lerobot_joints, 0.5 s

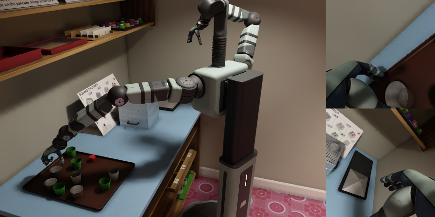R joints 170 39 64 107 83 -32 -27, 401 -202 518, -1 0 -100, 100 0 -1, 81, tips 13 -10 103, 18 89 104, 3 90 105, -11 90 102. L joints 107 64 0 48 1 -15 -25, 429 735 77, 0 0 -100, -73 -69 0, 63, tips 12 -2 105, 20 -77 106, 5 -77 105, -9 -34 55. Torso joints 777. Base. Camera -771 1059 863, 69 -59 -42, -66 -75 -3
{"right_j1.pos": 169.8, "right_j2.pos": 38.8, "right_j3.pos": 63.7, "right_j4.pos": 107.4, "right_j5.pos": 83.0, "right_j6.pos": -32.0, "right_j7.pos": -27.1, "right_grip.pos": 100, "right_thumb_x.pos": 12.5, "right_thumb_y.pos": -10.4, "right_thumb_z.pos": 103.3, "right_index_x.pos": 17.7, "right_index_y.pos": 89.0, "right_index_z.pos": 104.3, "right_middle_x.pos": 3.3, "right_middle_y.pos": 89.6, "right_middle_z.pos": 105.3, "right_ring_x.pos": -10.5, "right_ring_y.pos": 89.9, "right_ring_z.pos": 102.2, "left_j1.pos": 106.7, "left_j2.pos": 64.3, "left_j3.pos": 0.1, "left_j4.pos": 48.1, "left_j5.pos": 0.6, "left_j6.pos": -14.6, "left_j7.pos": -25.0, "left_grip.pos": 78, "left_thumb_x.pos": 12.4, "left_thumb_y.pos": -1.7, "left_thumb_z.pos": 104.7, "left_index_x.pos": 20.1, "left_index_y.pos": -77.2, "left_index_z.pos": 105.5, "left_middle_x.pos": 5.5, "left_middle_y.pos": -77.1, "left_middle_z.pos": 105.1, "left_ring_x.pos": -8.5, "left_ring_y.pos": -34.1, "left_ring_z.pos": 55.0, "t1.pos": 777.4, "forward.pos": 0.0, "left.pos": 0.0, "turn_left.pos": 0.0}

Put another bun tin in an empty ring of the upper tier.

{"right_j1.pos": 169.8, "right_j2.pos": 38.8, "right_j3.pos": 63.7, "right_j4.pos": 107.4, "right_j5.pos": 83.0, "right_j6.pos": -32.0, "right_j7.pos": -27.0, "right_grip.pos": 100, "right_thumb_x.pos": 12.5, "right_thumb_y.pos": -10.3, "right_thumb_z.pos": 103.3, "right_index_x.pos": 17.8, "right_index_y.pos": 89.0, "right_index_z.pos": 104.3, "right_middle_x.pos": 3.3, "right_middle_y.pos": 89.6, "right_middle_z.pos": 105.3, "right_ring_x.pos": -10.6, "right_ring_y.pos": 89.9, "right_ring_z.pos": 102.2, "left_j1.pos": 94.0, "left_j2.pos": 63.4, "left_j3.pos": 6.4, "left_j4.pos": 42.9, "left_j5.pos": -3.5, "left_j6.pos": -14.0, "left_j7.pos": -21.0, "left_grip.pos": 73, "left_thumb_x.pos": 12.4, "left_thumb_y.pos": -4.2, "left_thumb_z.pos": 104.7, "left_index_x.pos": 20.1, "left_index_y.pos": -74.7, "left_index_z.pos": 105.5, "left_middle_x.pos": 5.5, "left_middle_y.pos": -73.6, "left_middle_z.pos": 105.1, "left_ring_x.pos": -8.5, "left_ring_y.pos": -34.1, "left_ring_z.pos": 55.1, "t1.pos": 777.4, "forward.pos": -0.2, "left.pos": 0.0, "turn_left.pos": 0.0}
